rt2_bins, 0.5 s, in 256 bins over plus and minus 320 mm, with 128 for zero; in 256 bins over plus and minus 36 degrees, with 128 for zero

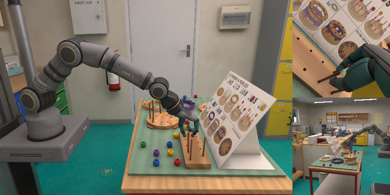R 643 -50 114, 1 0 -100, 100 1 1, 7, tips 13 25 104, 13 54 105, 6 36 62. Base. Camera 539 -707 495, -7 94 -33, 100 6 -3

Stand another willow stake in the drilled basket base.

0 128 128 128 128 128 128 251 128 130 128 128 126 128 128 128 128 128 128 128
